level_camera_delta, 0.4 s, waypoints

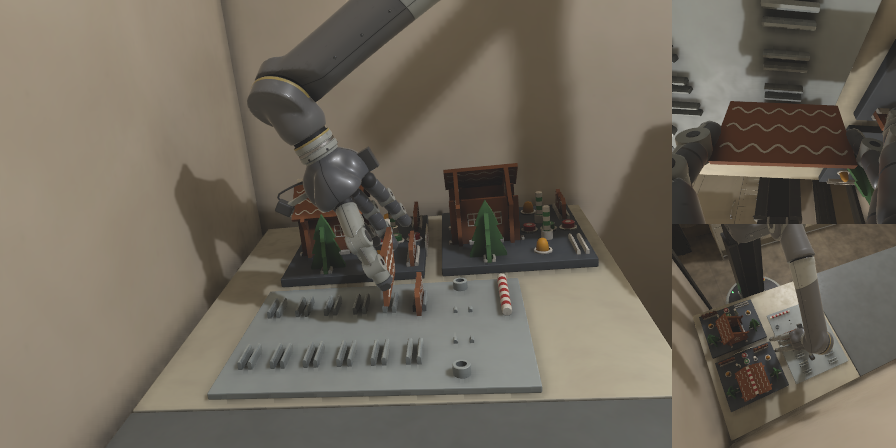R 25 353 924, 41 91 -7, 15 0 99, 126, tips 0 -76 176, 30 108 170, 0 74 179, -30 113 166. Base. Camera 446, -4 30 95, 99 13 0

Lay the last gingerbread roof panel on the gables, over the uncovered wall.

R528469531485478510485t500510502i500500499m500483502r500487508 B500500500
